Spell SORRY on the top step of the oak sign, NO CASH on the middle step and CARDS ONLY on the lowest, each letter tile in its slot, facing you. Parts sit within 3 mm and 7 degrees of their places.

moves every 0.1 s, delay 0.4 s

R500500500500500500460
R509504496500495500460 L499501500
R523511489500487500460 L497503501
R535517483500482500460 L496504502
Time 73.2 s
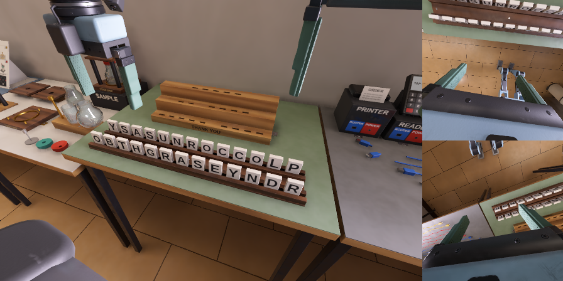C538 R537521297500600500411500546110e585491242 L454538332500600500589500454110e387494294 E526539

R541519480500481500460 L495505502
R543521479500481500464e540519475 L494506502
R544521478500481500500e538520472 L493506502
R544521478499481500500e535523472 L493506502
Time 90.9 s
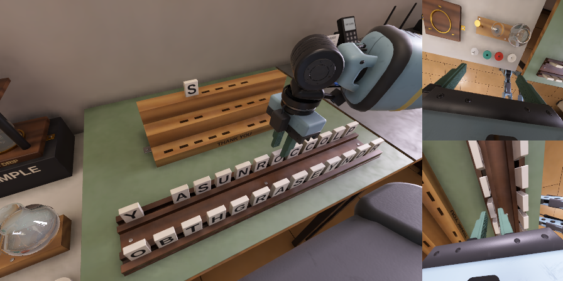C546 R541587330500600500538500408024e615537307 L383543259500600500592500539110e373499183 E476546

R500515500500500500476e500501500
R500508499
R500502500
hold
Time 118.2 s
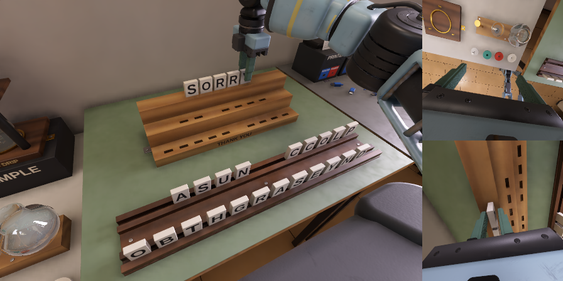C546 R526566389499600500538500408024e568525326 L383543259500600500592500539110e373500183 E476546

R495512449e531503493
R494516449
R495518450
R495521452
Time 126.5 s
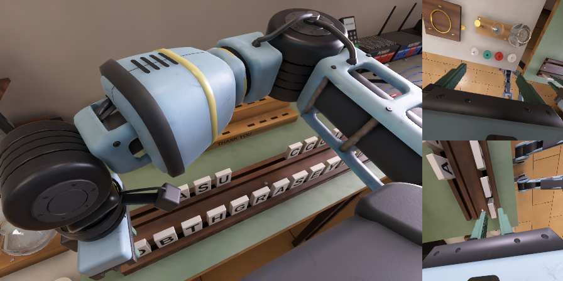C546 R465587277500600501538501408024e528526320 L383543259500600500592500539110e373500183 E476546

R500520500
R500514500500500500476
R500507500
R500503500
hold
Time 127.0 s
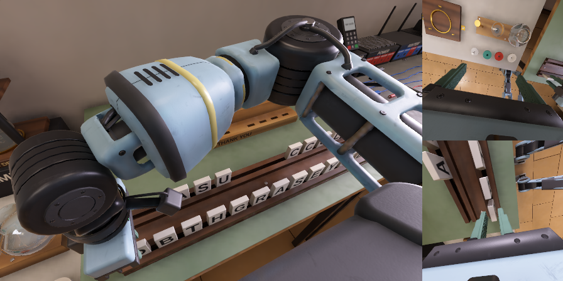C546 R465593278500600501538501408024e528530320 L383543259500600500592500539110e373500183 E476546

hold
R500486500
R501470501
R503458504
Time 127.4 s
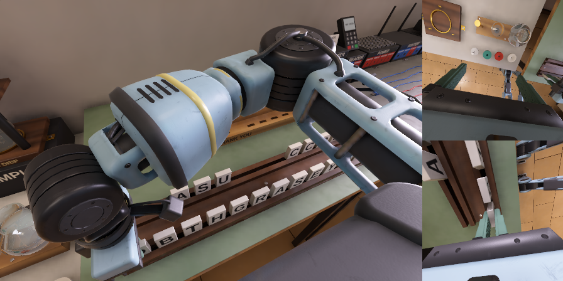C546 R465595277500600501538501408011e528531320 L383543259500600500592500539110e373500183 E476546

R506456509e514476501
R514465522e525480505
R522477534
R526486541
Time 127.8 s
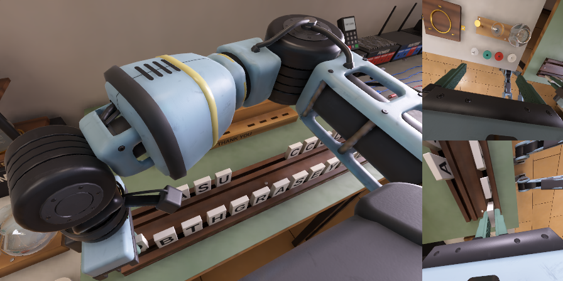C546 R465584278499600501538501408011e530526320 L383543259500600500592500539110e373500183 E476546

R525490543
R524494544
R522496545
R520497546e533502503
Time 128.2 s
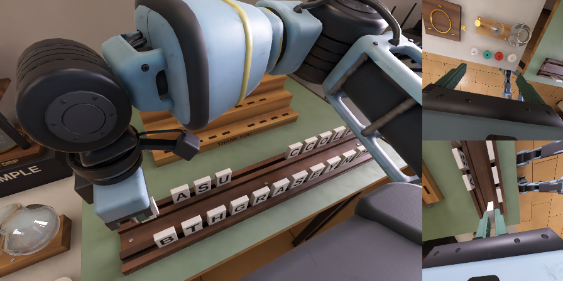C546 R474572291499600501538501408011e544521323 L383543259500600500592500539110e373500183 E476546

R519498547500500500500
R517499548
R514501549
R511501550
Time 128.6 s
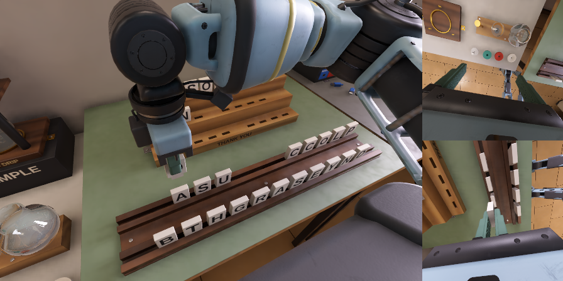C546 R484570311500600500538500408011e559523326 L383543259500600500592500539110e373500183 E476546

R508502550
R505504550e498503502
R501505549e491501501
R497506544
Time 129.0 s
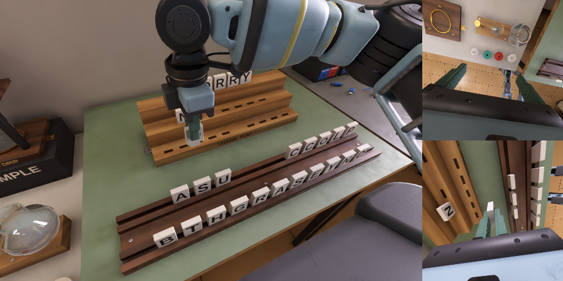C546 R491570332499600500538500408011e567526326 L383543259500600500592500539110e373500183 E476546

R494508537
R493509526
R494509516
R496505507
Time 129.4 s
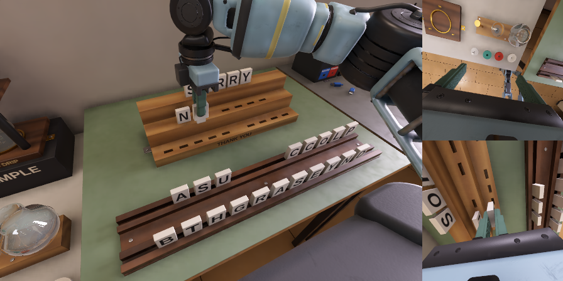C546 R492572353500600499538500408011e564527327 L383543259500600500592500539110e373500183 E476546

hold
hold
R500500499
R500501500
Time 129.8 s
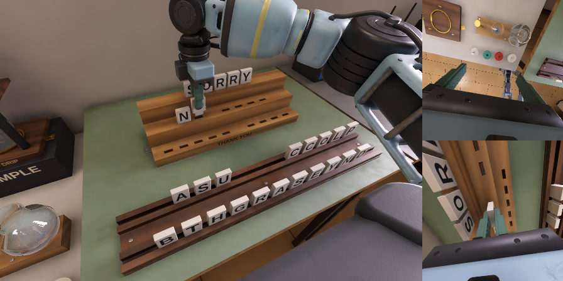C546 R491575361500600500538500408011e559529327 L383543259500600500592500539110e373500183 E476546

R500505500
R500510499
R500514499
R500514500
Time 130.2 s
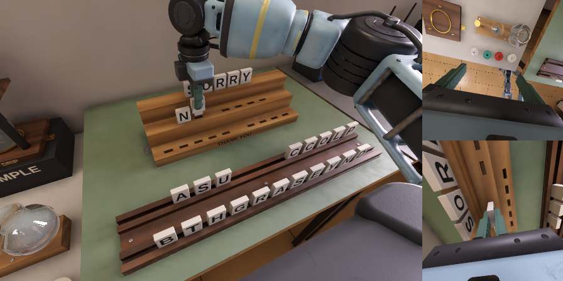C546 R490575361499600500538500408011e559529327 L383543259500600500592500539110e373500183 E476546

R500508500
hold
R500502500
hold
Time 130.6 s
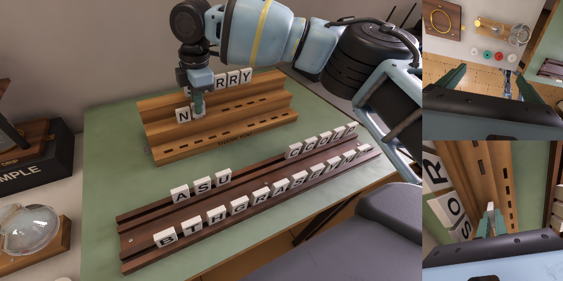C546 R490581361499600500538500408011e560532327 L383543259500600500592500539110e373500183 E476546

R500502500500500500513
hold
hold
hold
hold
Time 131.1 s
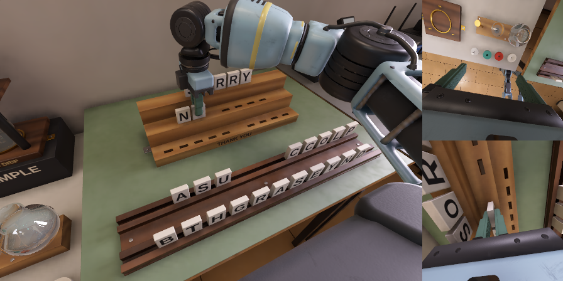C546 R490581361500600500538500408012e560533327 L383543259500600500592500539110e373500183 E476546

hold
R502483500e500488499
R507468498
R523469490
R540482483
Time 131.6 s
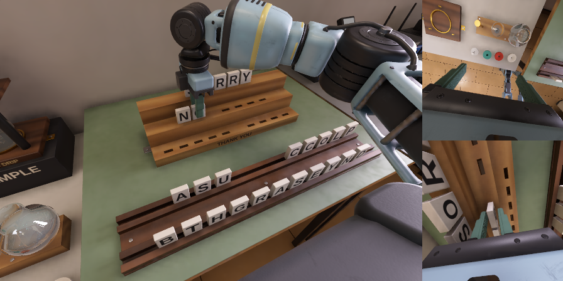C546 R490581361499600500538500408024e560533327 L383543259500600500592500539110e373500183 E476546

R550492481
R552498480
R552502480e552501486
R551505480
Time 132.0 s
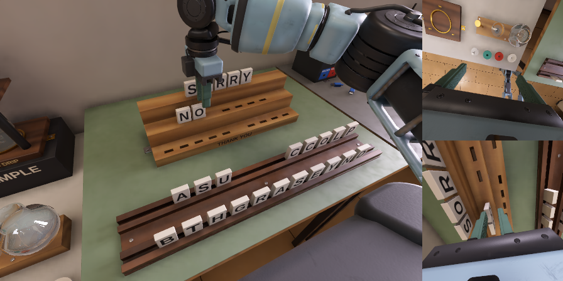C546 R500570357499600501538501408024e570527326 L383543259500600500592500539110e373500183 E476546

R551509479
R551512480
R550515481
R547518481
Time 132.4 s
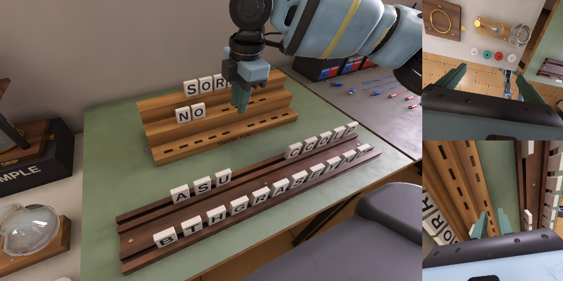C546 R522571348499600501538501408024e594528320 L383543259500600500592500539110e373500183 E476546

R540522484
R531523487
R519521492
R509517497
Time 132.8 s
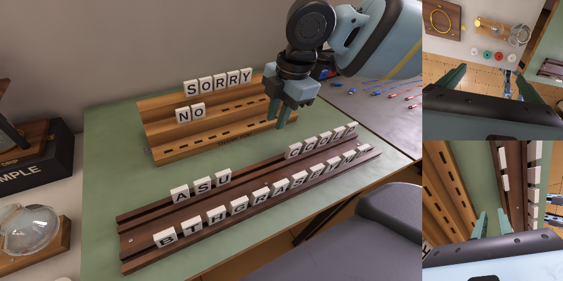C546 R544577339499600501538501408024e614534308 L383543259500600500592500539110e373500183 E476546

R503510499
hold
hold
hold
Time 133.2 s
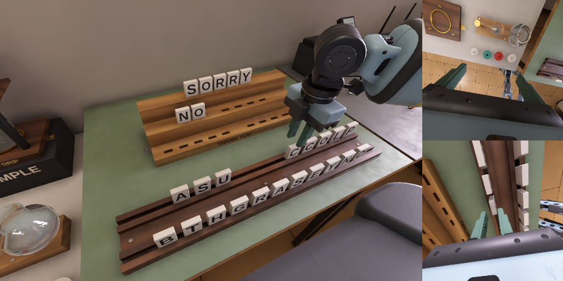C546 R553586335499600501538501408024e622538301 L383543259500600500592500539110e373500183 E476546

R500511500
R500520500
R501520500
R500514500500500500476
R500508500
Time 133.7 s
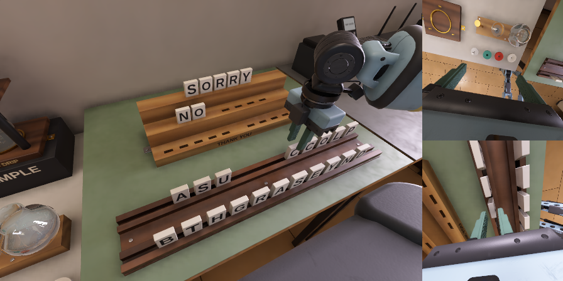C546 R553587335500600501538501408024e622539301 L383543259500600500592500539110e373500183 E476546

hold
hold
R500500500
hold
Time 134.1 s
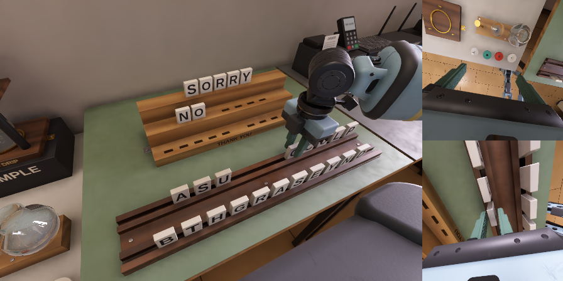C546 R553595335500600500538500408024e623540301 L383543259500600500592500539110e373500183 E476546

hold
hold
hold
R499484501
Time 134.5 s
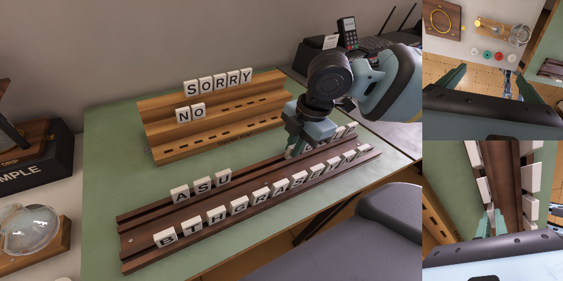C546 R553596335500600500538501408011e623540300 L383543259500600500592500539110e373500183 E476546

R497468503e496490504
R484466512e485486515
R471472522e471486526
R463478529
R460482531
R460486531
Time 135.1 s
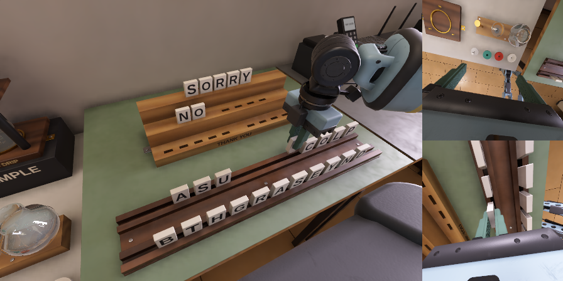C546 R550585337499600501538501408011e620537303 L383543259500600500592500539110e373500183 E476546

R460488532
R459490532e453490521
R459493532
R463497529
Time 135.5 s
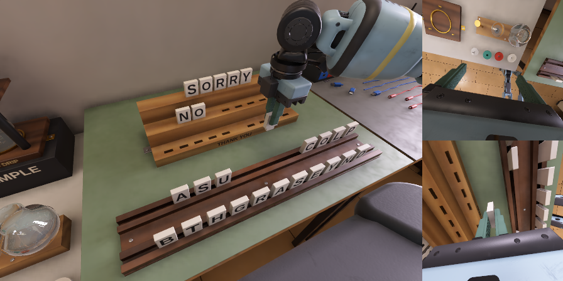C546 R534577351500600500538500408011e602533316 L383543259500600500592500539110e373500183 E476546

R469501524
R479506517
R488509510
R496507505
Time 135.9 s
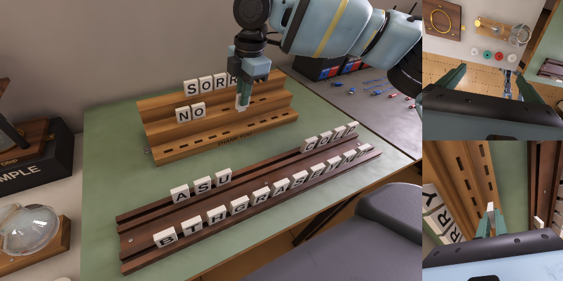C546 R517573364500600499538500408011e582529324 L383543259500600500592500539110e373500183 E476546

hold
hold
hold
R500505500
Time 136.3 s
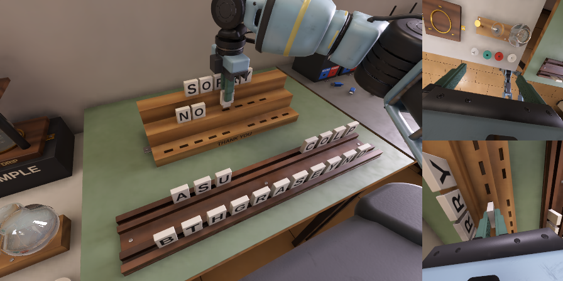C546 R510576369500600500538500408011e574531326 L383543259500600500592500539110e373500183 E476546

R500510500
R500513500
R500513500
R500509500
hold
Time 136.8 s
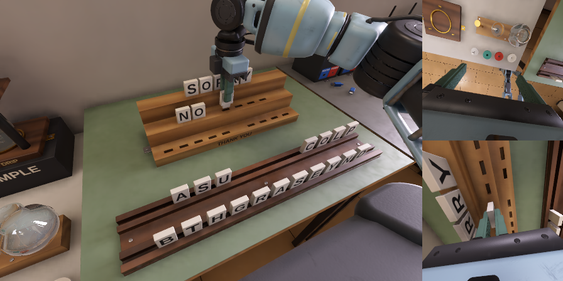C546 R511577369499600500538500408011e574532326 L383543259500600500592500539110e373500183 E476546

hold
R500501500500500500513
hold
hold
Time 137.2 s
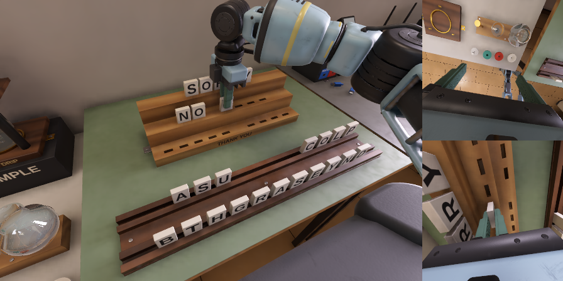C546 R511581369500600500538500408011e574533326 L383543259500600500592500539110e373500183 E476546

hold
hold
hold
R500483499e499488499
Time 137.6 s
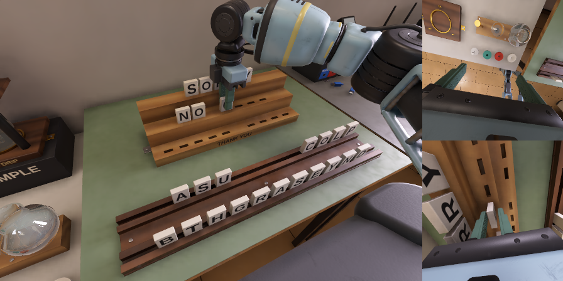C546 R511582369500600500538500408024e574533326 L383543259500600500592500539110e373500183 E476546

R502467496
R508464481
R515474465
R521486455
R523498451e539499488
R523507450e537500487
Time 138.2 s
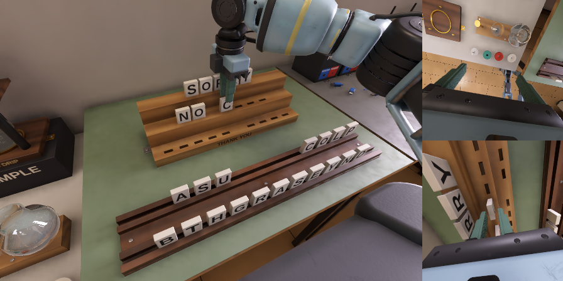C546 R512571366499600500538501408024e577528325 L383543259500600500592500539110e373500183 E476546

R522511449
R522514450
R522517450
R521519451
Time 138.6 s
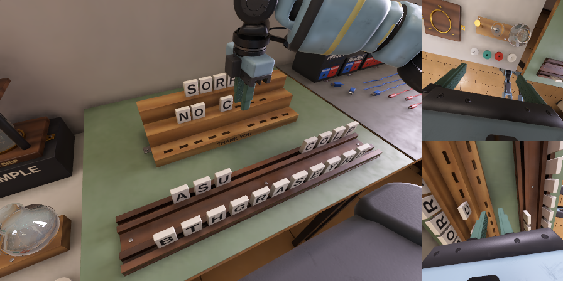C546 R521569345500600501538501408024e593527320 L383543259500600500592500539110e373500183 E476546

R521521453
R518522459e521507487
R515521466e518505488
R510519477
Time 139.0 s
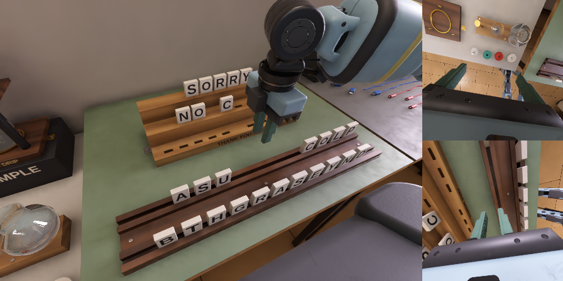C546 R530576324500600502538502408024e606531314 L383543259500600500592500539110e373500183 E476546

R506515487
R502509494
hold
hold
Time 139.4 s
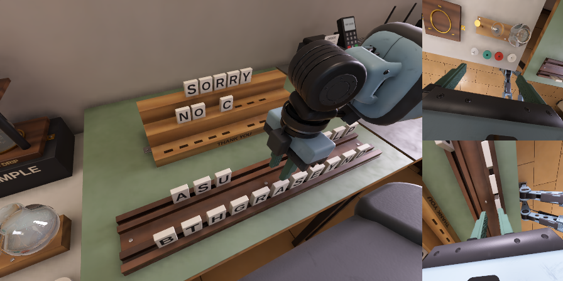C546 R536585309500600501538501408024e613534309 L383543259500600500592500539110e373500183 E476546

hold
R500510501
R500520501
R500520500
R500515500500500500476
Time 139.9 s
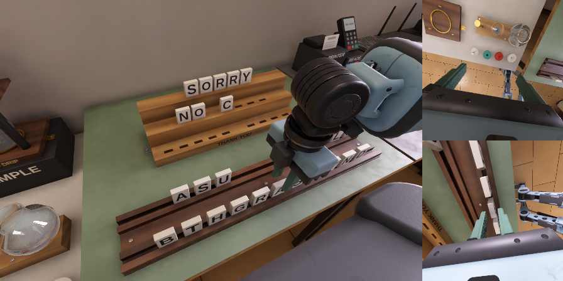C546 R537587308500600501538501408024e614535309 L383543259500600500592500539110e373500183 E476546

R500508500
R500503500
hold
hold
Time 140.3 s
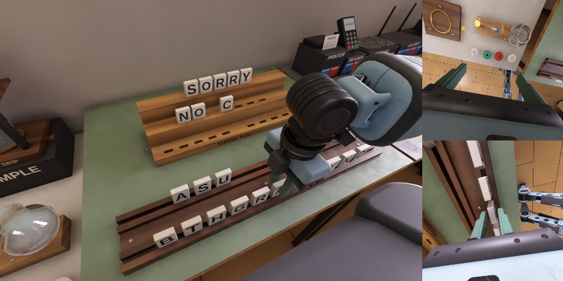C546 R537594308500600501538501408024e614539309 L383543259500600500592500539110e373500183 E476546

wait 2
R500484500
R499468504
R495466521
R492471538e490487507
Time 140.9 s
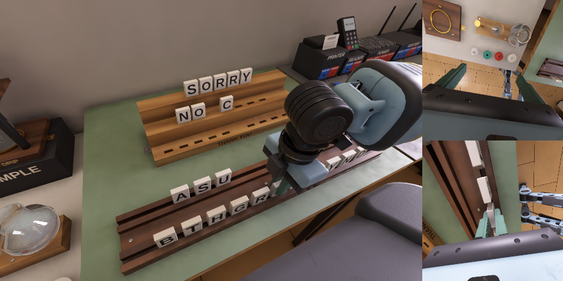C546 R537595308500600501538501408011e614539309 L383543259500600500592500539110e373500183 E476546

R489477547e485489510
R488483550e483493511
R488486551e481495512
R488487551e478495512
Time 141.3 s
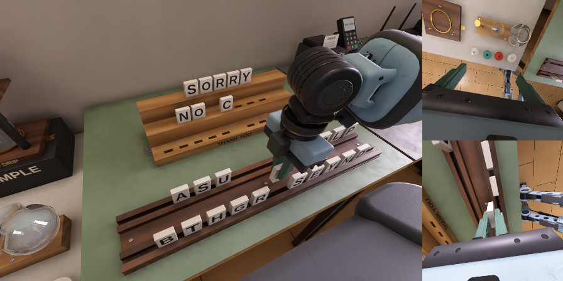C546 R535582317500600500538500408011e612534310 L383543259500600500592500539110e373500183 E476546

R487490552e475495513
R487492552e473495513
R486493552e470496514
R486496551e467497513
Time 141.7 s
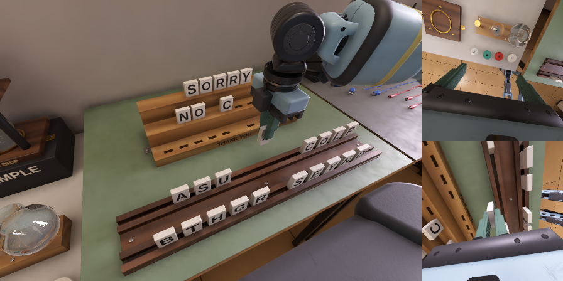C546 R530575338500600500538500408011e603531316 L383543259500600500592500539110e373500183 E476546

R487501546e468499511
R488506539e469501510
R491510527
R495511516
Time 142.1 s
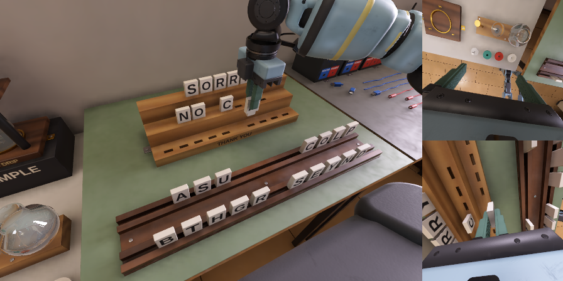C546 R525572361499600499538500408011e590529322 L383543259500600500592500539110e373500183 E476546

R498508507
hold
hold
hold
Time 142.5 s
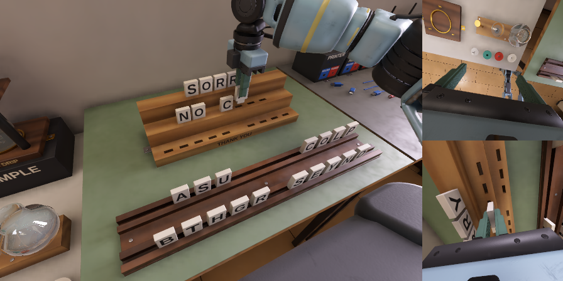C546 R521575373500600500538500408011e580530325 L383543259500600500592500539110e373500183 E476546

R500506500
R500511500
R500514500
R500513500
R500509500
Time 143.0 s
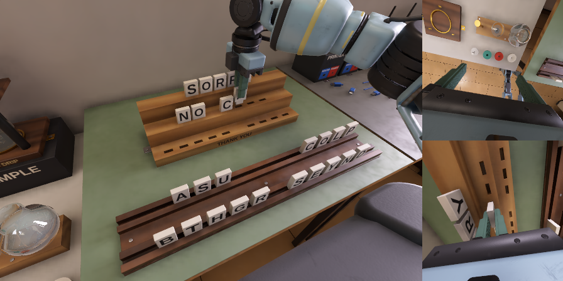C546 R521576374500600500538500408011e580531325 L383543259500600500592500539110e373500183 E476546

hold
hold
R500501500500500500513
hold
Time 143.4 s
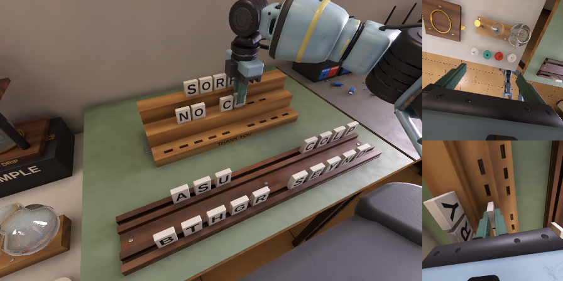C546 R521581374500600500538500408012e580533325 L383543259500600500592500539110e373500183 E476546

hold
hold
hold
hold
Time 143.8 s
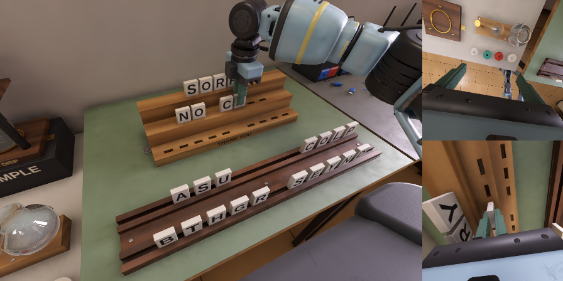C546 R521582374500600500538500408020e580534325 L383543259500600500592500539110e373500183 E476546

R500483499
R502467496
R509465481e515484495
R517474465e529487490
R522487455e540496486
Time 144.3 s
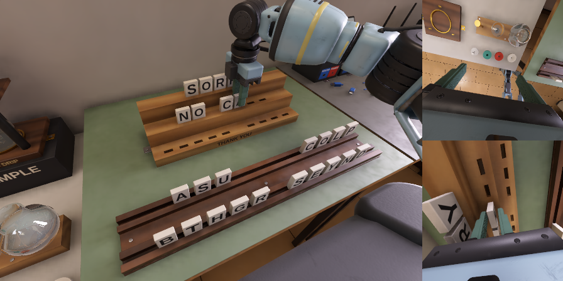C546 R521579373500600500538500408024e580533325 L383543259500600500592500539110e373500183 E476546

R524499451e541501484
R524506450
R523511450
R523515451
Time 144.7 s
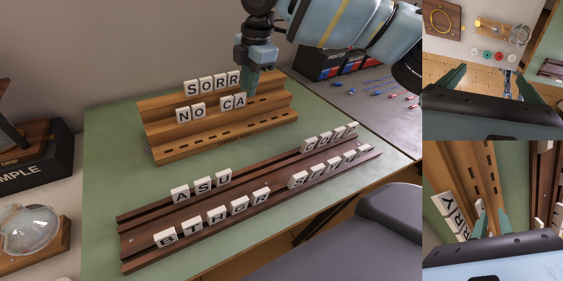C546 R527568360500600501538501408024e592528321 L383543259500600500592500539110e373500183 E476546

R523517451
R523519452
R522521454
R519522459
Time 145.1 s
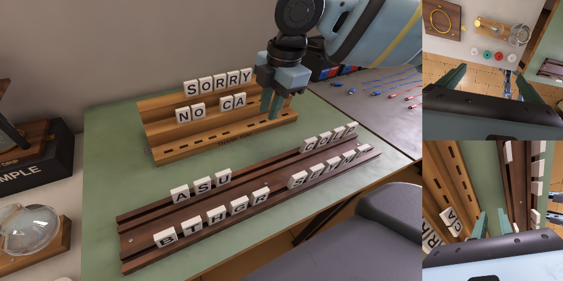C546 R537572339500600501538501408024e608531313 L383543259500600500592500539110e373500183 E476546

R516522466
R511519478
R506515488
R502509495
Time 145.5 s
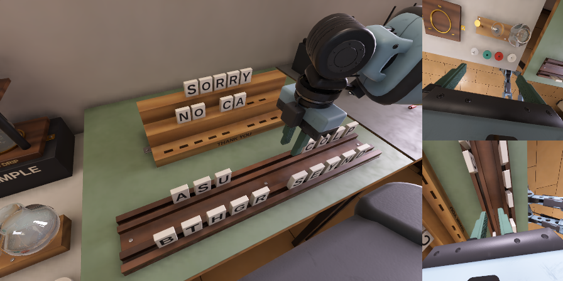C546 R546581319500600502538501408024e620536303 L383543259500600500592500539110e373500183 E476546

R500503498
hold
hold
R500510500
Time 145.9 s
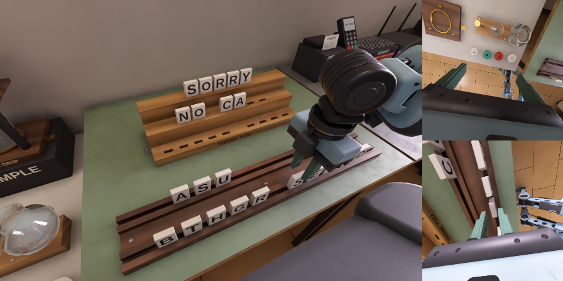C546 R549587313500600501538501408024e624538298 L383543259500600500592500539110e373500183 E476546

R500520500
R500520500e501501500
R500514500500500500476
R500507500
R500503500
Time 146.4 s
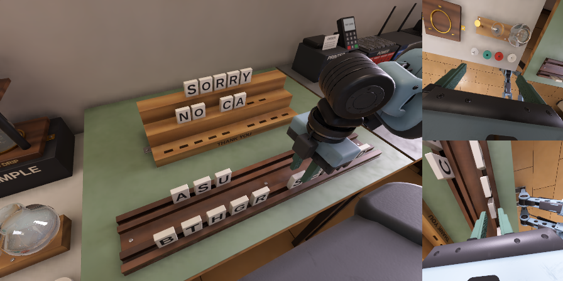C546 R549590313500600501538501408024e624540298 L383543259500600500592500539110e373500183 E476546

hold
hold
hold
hold
